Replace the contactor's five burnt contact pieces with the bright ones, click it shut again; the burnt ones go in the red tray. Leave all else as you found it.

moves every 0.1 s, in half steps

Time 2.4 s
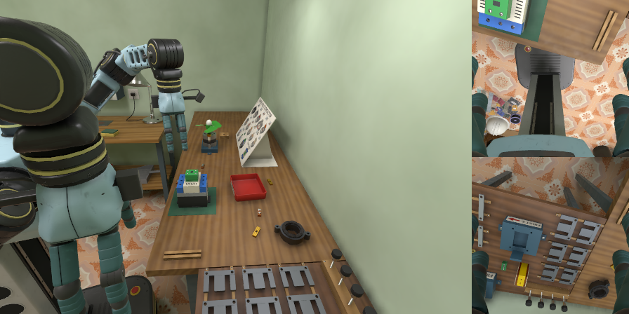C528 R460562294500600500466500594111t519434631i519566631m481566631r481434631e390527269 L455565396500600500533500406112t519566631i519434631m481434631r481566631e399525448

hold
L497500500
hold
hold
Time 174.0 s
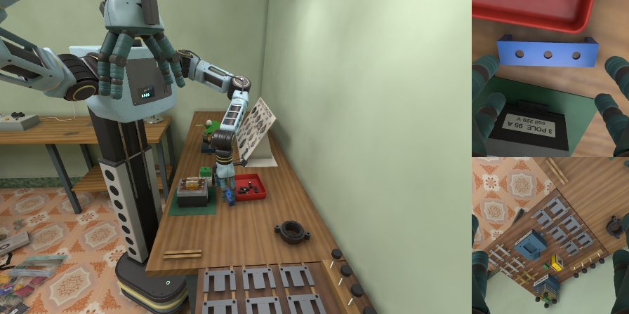C528 R457520353500600500558500581111t519434631i519566631m481566632r481434631e390500339 L490634424500600500533500405092t518555631i519447632m481447632r481553632e502549494

L499510504
L498508506498502499500
L498510506t500501500
L498514506
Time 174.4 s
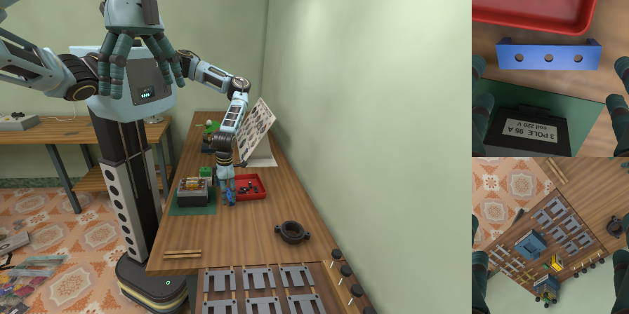C528 R457520353500600500558500581111t519434631i519566631m481566632r481434631e390500339 L490635424500600500532500405103t518560631i519440631m481440631r481560631e502549494

L499520504500502500500
L499526502
L499530502
L499524502
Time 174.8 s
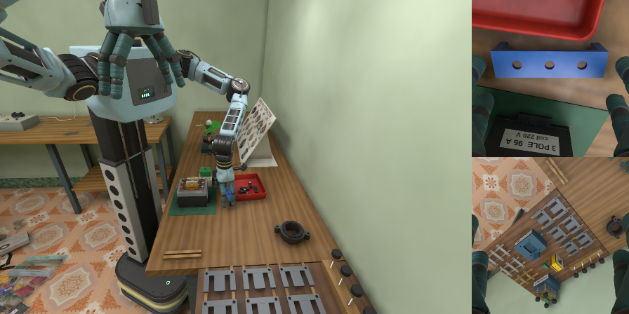C528 R457520353500600500558500581111t519434631i519566631m481566632r481434631e390500339 L490640425500600500531500405104t518560631i519440631m481440631r481560631e501551493

L500516503
L500506503
hold
hold
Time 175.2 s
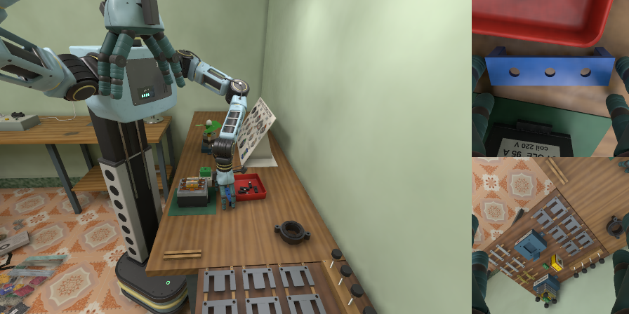C528 R457520353500600500558500581111t519434631i519566631m481566632r481434631e390500339 L490642425500600500531500405104t518560631i519440631m481440631r481560631e500553493

L499500502
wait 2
Lt500488500i500511500m500512500r500489500
hold
Lt500489500i500511500m500511500r500489500
Lt500493500i500501500m500511500r500489500
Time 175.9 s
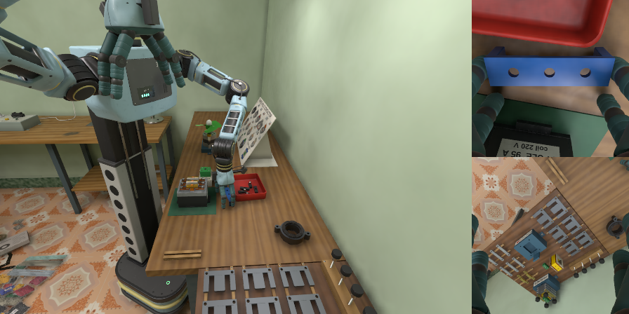C528 R457520353500600500558500581111t519434631i519566631m481566632r481434631e390500339 L490642425500600500531500405087t519551631i519448631m481450631r481550631e500553493

Lt500502500i500498500m500511500r500489500
Lm500511500r500489500
Lm500511500r500489500
Lt500499500i500502500m500502500r500498500
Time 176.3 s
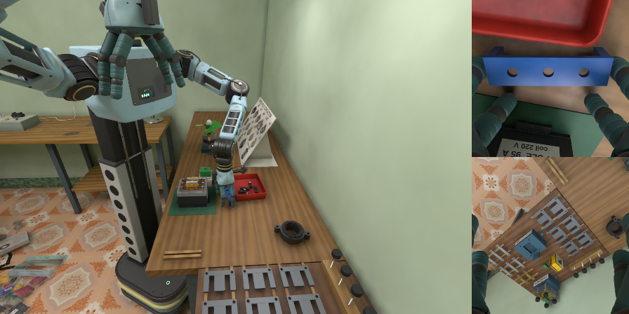C528 R457520353500600500558500581111t519434631i519566631m481566632r481434631e390500339 L490642425500600500531500405090t518552631i519445631m481463631r481538631e500553493

Lt500482500i500527500m500521496r500479496
Lt500496500i500505500m500505500r500495500
Lt500497500i500505500m500504499r500496499
Lt500480500i500531499m500520494r500480494
